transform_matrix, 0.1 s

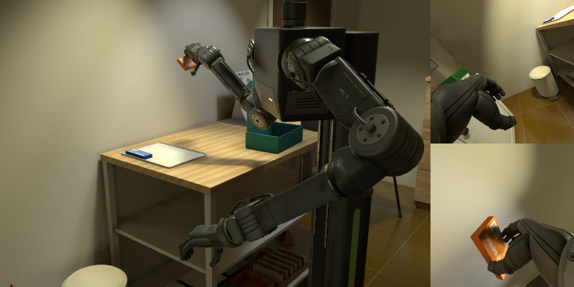R 255 -682 1180, -10 -87 -48, 54 -45 71, 51, tips 13 8 105, 18 74 106, 3 70 105, -10 66 102, -23 68 92. L 341 267 817, 16 -28 -95, -81 51 -29, 44, tips 13 -11 105, 18 -68 105, 3 -68 106, -10 -68 102, -23 -69 92. Base. Camera 436 1153 1339, -14 -95 -27, -99 15 -1
right matrix: 0.834 0.543 -0.097 0.255 0.194 -0.452 -0.871 -0.682 -0.516 0.708 -0.482 1.180; gripper: 0.051; thumb: 0.013 0.008 0.105; index: 0.018 0.074 0.106; middle: 0.003 0.070 0.105; ring: -0.010 0.066 0.102; little: -0.023 0.068 0.092
left matrix: -0.561 -0.813 0.156 0.341 -0.814 0.507 -0.283 0.267 0.151 -0.286 -0.946 0.817; gripper: 0.044; thumb: 0.013 -0.011 0.105; index: 0.018 -0.068 0.105; middle: 0.003 -0.068 0.106; ring: -0.010 -0.068 0.102; little: -0.023 -0.069 0.092
base: 0.000 0.000 0.000

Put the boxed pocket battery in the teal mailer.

right matrix: 0.787 0.593 -0.171 0.184 0.144 -0.446 -0.883 -0.677 -0.600 0.671 -0.436 1.179; gripper: 0.036; thumb: 0.013 0.027 0.102; index: 0.017 0.061 0.105; middle: 0.003 0.063 0.104
left matrix: -0.561 -0.813 0.156 0.340 -0.814 0.508 -0.282 0.267 0.150 -0.286 -0.946 0.816
